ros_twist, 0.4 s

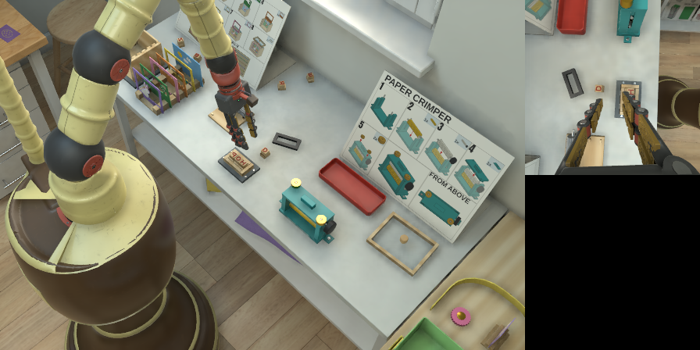R 507 50 847, 8 -28 -96, -96 -26 0, 41. Camera -84 -877 2254, 32 46 -83, 82 -57 0

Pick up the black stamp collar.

twist: {linear: {x: 0.213, y: -0.043, z: -0.023}, angular: {x: -0.01, y: 0.00, z: 0.53}}
gripper: {position: 0.055}
